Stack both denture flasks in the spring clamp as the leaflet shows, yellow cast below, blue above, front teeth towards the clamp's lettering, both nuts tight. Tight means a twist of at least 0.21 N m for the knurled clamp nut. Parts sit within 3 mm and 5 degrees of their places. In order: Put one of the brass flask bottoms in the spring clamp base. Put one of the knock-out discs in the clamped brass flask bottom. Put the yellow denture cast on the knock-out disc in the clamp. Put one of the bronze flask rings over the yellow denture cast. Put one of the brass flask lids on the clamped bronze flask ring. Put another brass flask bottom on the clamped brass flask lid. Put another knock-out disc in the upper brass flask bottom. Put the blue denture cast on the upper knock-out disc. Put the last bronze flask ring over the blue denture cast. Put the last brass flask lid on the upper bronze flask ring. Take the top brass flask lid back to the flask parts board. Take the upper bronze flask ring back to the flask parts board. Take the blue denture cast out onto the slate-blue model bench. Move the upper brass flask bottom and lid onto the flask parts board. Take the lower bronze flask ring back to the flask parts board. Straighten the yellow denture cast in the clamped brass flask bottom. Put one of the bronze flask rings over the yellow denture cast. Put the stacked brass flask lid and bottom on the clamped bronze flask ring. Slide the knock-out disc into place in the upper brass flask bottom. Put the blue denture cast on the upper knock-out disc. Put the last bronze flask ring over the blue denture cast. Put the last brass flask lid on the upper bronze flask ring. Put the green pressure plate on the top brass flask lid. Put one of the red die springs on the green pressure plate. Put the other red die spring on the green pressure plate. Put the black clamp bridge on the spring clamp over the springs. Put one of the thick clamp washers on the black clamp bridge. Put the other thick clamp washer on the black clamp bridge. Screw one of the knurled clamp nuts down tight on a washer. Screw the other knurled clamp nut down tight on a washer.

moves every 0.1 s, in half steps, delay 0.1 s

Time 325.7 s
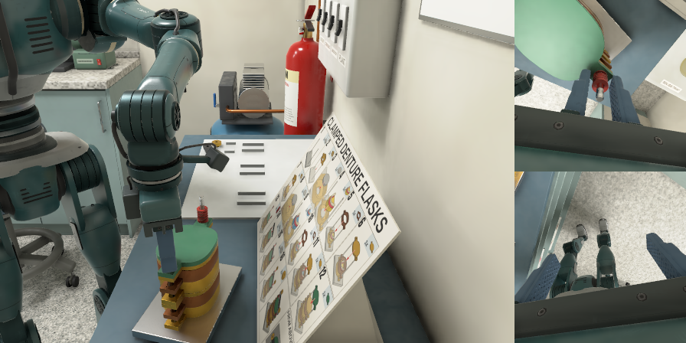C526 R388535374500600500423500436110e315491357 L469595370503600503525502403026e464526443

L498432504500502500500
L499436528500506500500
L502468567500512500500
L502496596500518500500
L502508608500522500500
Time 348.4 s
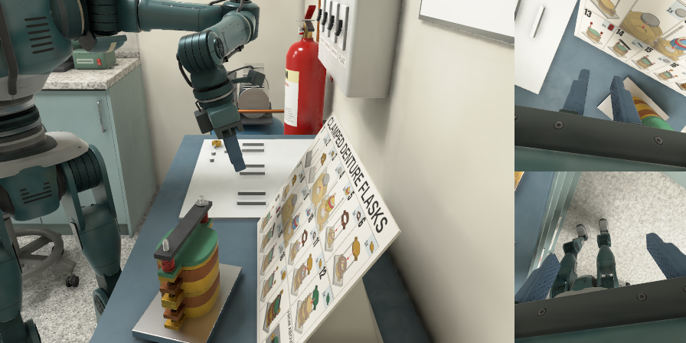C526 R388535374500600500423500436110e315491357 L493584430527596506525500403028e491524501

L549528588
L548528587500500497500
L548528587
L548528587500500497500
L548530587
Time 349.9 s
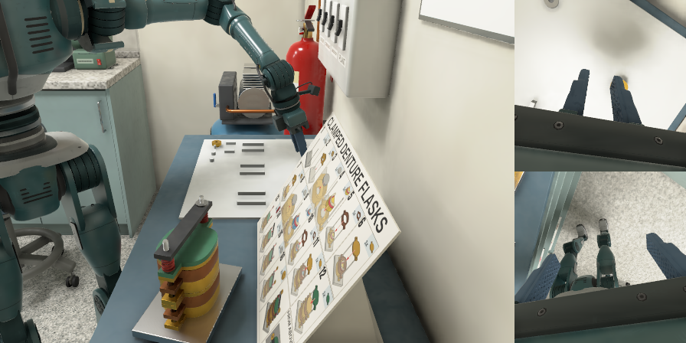C526 R388535374500600500423500436110e315491357 L532609505532595508525500403028e474519551

L545526584500500497500
L542520578
L533514562
L522508542
L512502522
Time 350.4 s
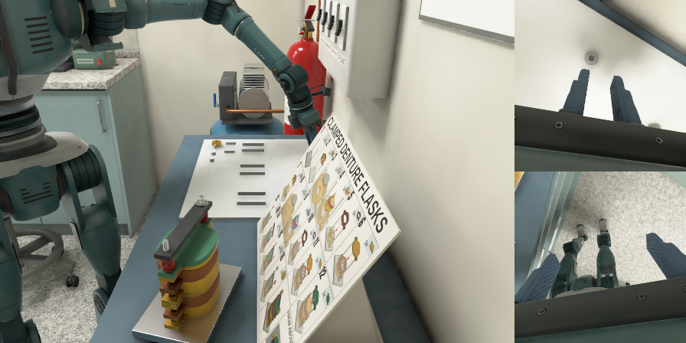C526 R388534374500600500423500436110e315491357 L544615527533594508524500403028e473518552

L504500507501498499500
hold
L500500500500500500500
hold
hold
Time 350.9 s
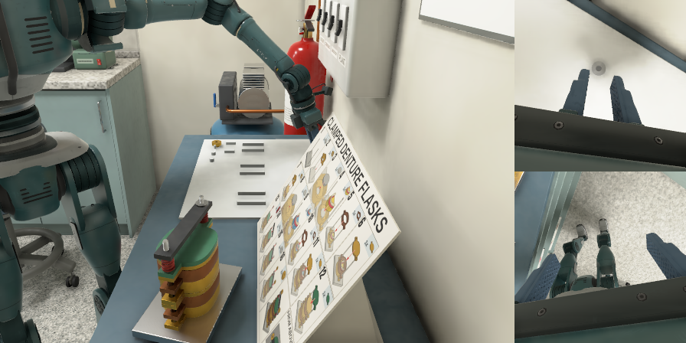C526 R388535374500600500423500436110e315491357 L545615530533594508525500403028e473518552

L501508501500500500507
L506516503
L508526503
L511534503
L511534503
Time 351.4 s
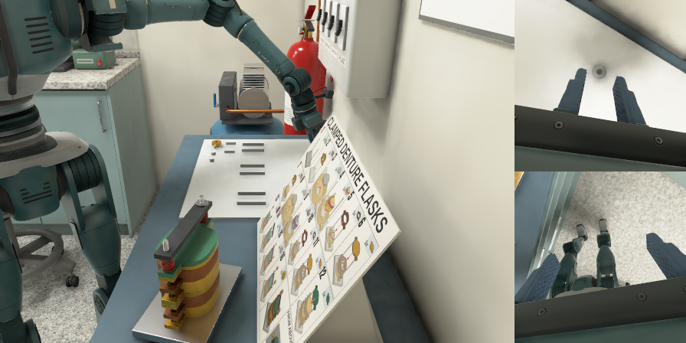C526 R388535374500600500423500436110e315491357 L546619531533594508525500403035e475520550

L510528502
L507522502
L504516502
L503508500
hold
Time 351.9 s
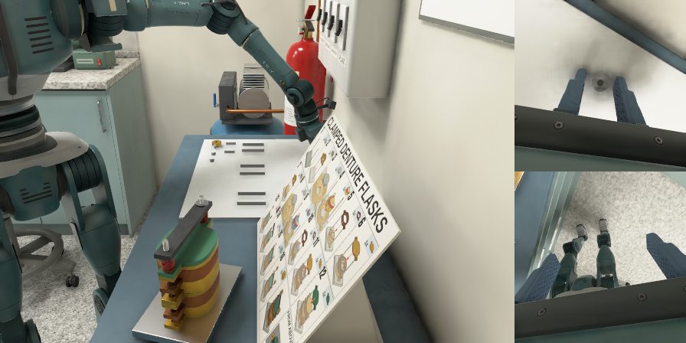C526 R388535374500600500423500436110e315491357 L549626532533594508525500403035e478524545

hold
L503506500500500500465
hold
hold
hold
hold
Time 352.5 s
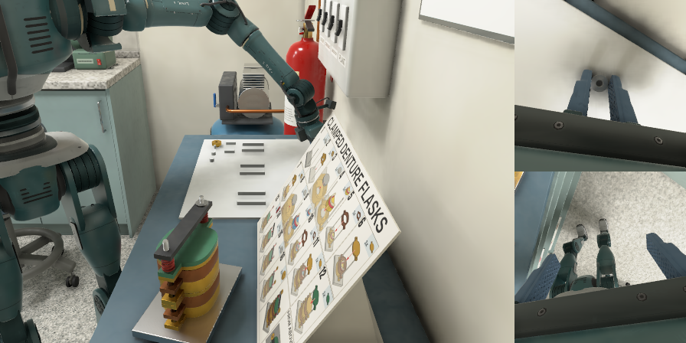C526 R388535374500600500423500436110e315491357 L549626532533594509525501403021e478524545

hold
L500502497
L499492496
L497478491
L484464471
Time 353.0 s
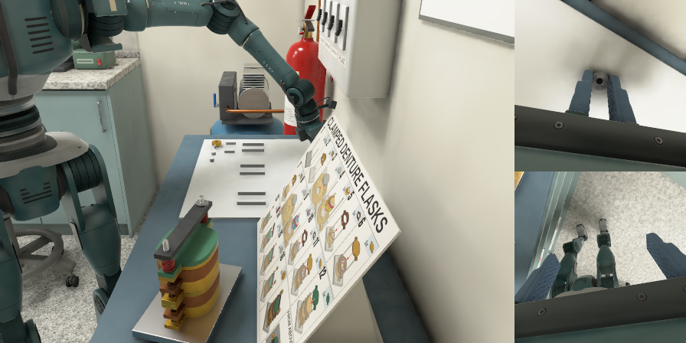C526 R388535374500600500423500436110e315491357 L549625531533594509525500403020e478524545

L471456445
L463454428
L458456419
L455458413
L454462412
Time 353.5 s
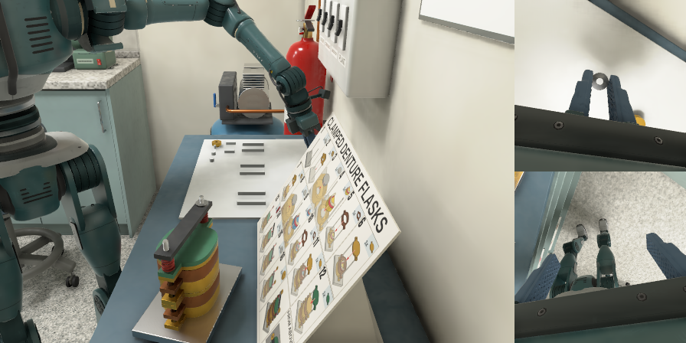C526 R388534374500600500423500436110e315491357 L540613513533594509525500403020e475519550

L455466411
L455468411
L454468412501502501500
L454468412
L454468412
